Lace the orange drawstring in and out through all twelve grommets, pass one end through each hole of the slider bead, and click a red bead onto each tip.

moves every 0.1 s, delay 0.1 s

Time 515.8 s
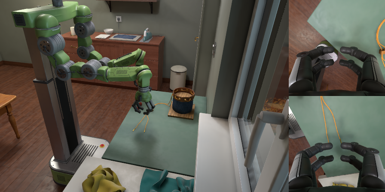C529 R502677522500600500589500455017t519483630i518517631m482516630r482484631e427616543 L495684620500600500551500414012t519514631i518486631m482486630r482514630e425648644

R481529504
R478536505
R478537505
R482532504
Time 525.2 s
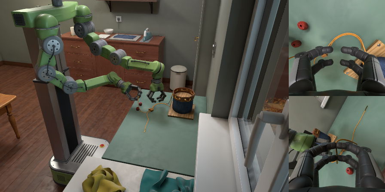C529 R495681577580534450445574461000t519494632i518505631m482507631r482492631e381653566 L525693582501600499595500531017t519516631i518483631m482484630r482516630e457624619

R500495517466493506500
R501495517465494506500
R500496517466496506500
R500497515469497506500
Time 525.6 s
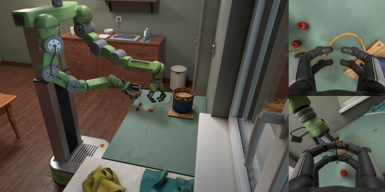C529 R496679584584513447446535423000t519494632i518505631m482507631r482492631e385653570 L525693582501600499595500531017t519516631i518483631m482484630r482516630e457624619

R500499512474498505500
R500510507484499503500 L499499500
R499520503492499501500
R499524501
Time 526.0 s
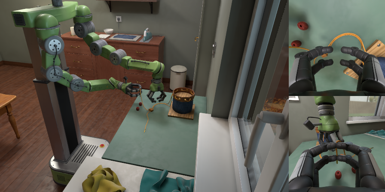C529 R497679589585500447447501415000t519494632i518505631m482507631r482492631e388653575 L525693582501600499595500531017t519516631i518483631m482484630r482516630e457624619

R499521500
R499513500
Re502506500
R499500500
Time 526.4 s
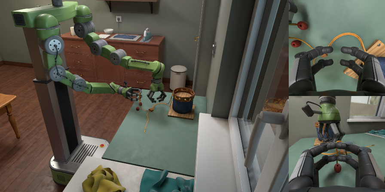C529 R496687590585499448448499415000t519494632i518505631m482507631r482492631e391654577 L525693582500600499595500531017t519516631i518483631m482484630r482516630e457624619

hold
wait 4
R499500500
hold
hold
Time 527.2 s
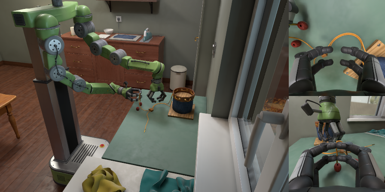C529 R496688590585499448448499415000t519494632i518505631m482507631r482492631e390655576 L525693582500600499595500531017t519516631i518483631m482484630r482516630e457624619

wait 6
R500499499
R501499497
hold
R499500499
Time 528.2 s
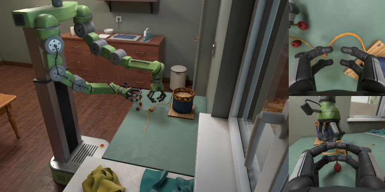C529 R497688589585499448448499415000t519494632i518505631m482507631r482492631e391655576 L525693582500600499595500531017t519516631i518483631m482484630r482516630e457624619

R499503500
R499506500
R499508500
R499507500
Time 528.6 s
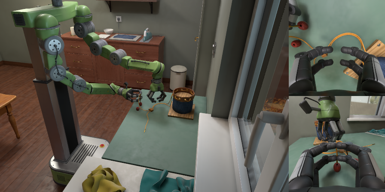C529 R497689589585499448448499415000t519494632i518505631m482507631r482492631e391655577 L525693582501600499595500531017t519516631i518483631m482484630r482516630e457624619

R499504500
R499501500
hold
hold
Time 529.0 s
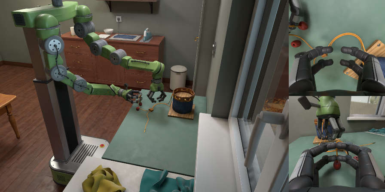C529 R497691589585499448448499415000t519494632i518505631m482507631r482492631e392655577 L525693582500600499595500531017t519516631i518483631m482484630r482516630e457624619

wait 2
R499502500
R499505500
R499506500
R499506500
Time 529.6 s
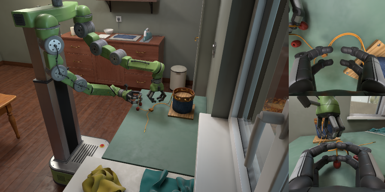C529 R497693589585499448448499415000t519494632i518505631m482507631r482492631e392656578 L525693582500600499595500531017t519516631i518483631m482484630r482516630e457624619

R499507500
R499509499
R499511499
R499513499
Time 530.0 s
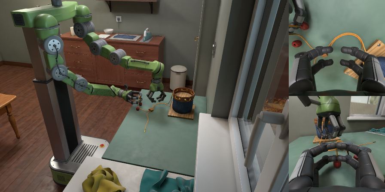C529 R497693589585498448448499415000t519494632i518505631m482507631r482493631e393655579 L524692582501600499595500531017t519516631i518483631m482484630r482516630e457624619

hold
hold
hold
R498508498
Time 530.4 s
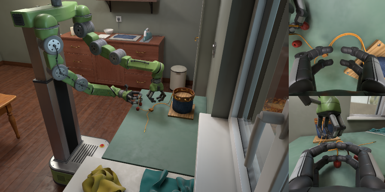C529 R497693589585498448448499415000t519494632i518505631m482507631r482493631e394655579 L524692582501600499595500531017t519516631i518483631m482484630r482516630e457624619

R498504498
R498500499
R498496499
R498493499
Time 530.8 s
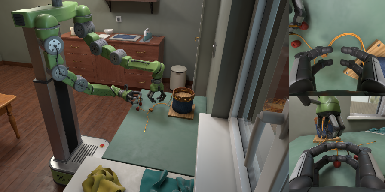C529 R497693589585499448448499415000t519494632i518505631m482507631r482493631e393656578 L525693582500600499595500531017t519516631i518483631m482484630r482516630e457624619

R498489500
R498489500
R498491500
R499494500
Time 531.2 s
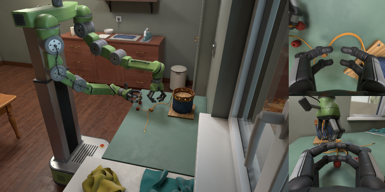C529 R497690589585499448448499415000t519494632i518505631m482507631r482493631e391655577 L525692582500600499595500531017t519516631i518483631m482484630r482516630e457624619

hold
hold
R499499500
hold
hold
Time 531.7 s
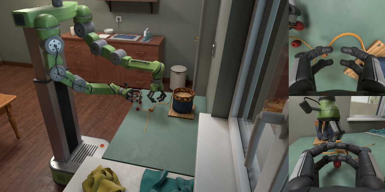C529 R497689589585499448448499415000t519494632i518505631m482507631r482493631e391655576 L525693582500600499595500531017t519516631i518483631m482484630r482516630e457624619

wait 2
R499502500
R499505500
R499507500
R499507500
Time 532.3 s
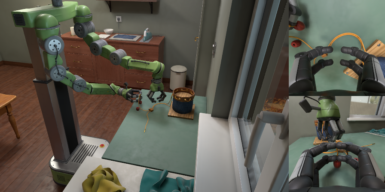C529 R497690589585499448448499415000t519494632i518505631m482507631r482493631e391655577 L525693582500600499595500531017t519516631i518483631m482484630r482516630e457624619

R499506500
R499506500
hold
hold
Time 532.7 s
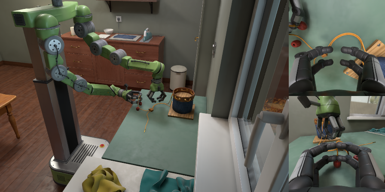C529 R497692589585499448448499415000t519494632i518505631m482507631r482493631e392656578 L525693582500600499595500531017t519516631i518483631m482484630r482516630e457624619

hold
R499500500t500518484i500473477m500473477r500526477
Rt500508491i500486488m500485488r500514488
Rt500494498i500505497m500503497r500496497
Rt499487500i500514499m500512499r500488499
